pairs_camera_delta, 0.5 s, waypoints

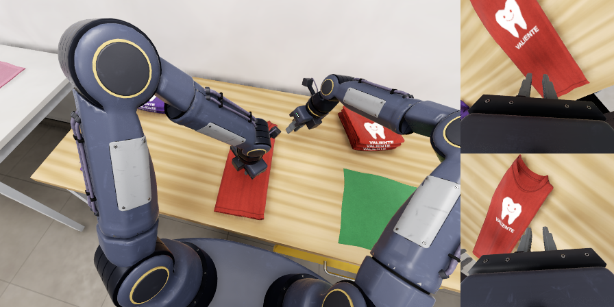R 222 -88 796, -31 39 87, 88 -24 42, 22. L 46 44 708, -3 36 93, 55 78 -28, 22. Base. Head 14 56. Camera 1551, 0 -56 -83

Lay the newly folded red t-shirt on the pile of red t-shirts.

R: position x=-28 y=+54 z=-28 rotation rx=+6.3 ry=-13.5 rz=-30.2 | L: position x=-50 y=-65 z=+50 rotation rx=-6.6 ry=+25.0 rz=+23.3 | base forward=+0 left=+0 turn_left=+0.0
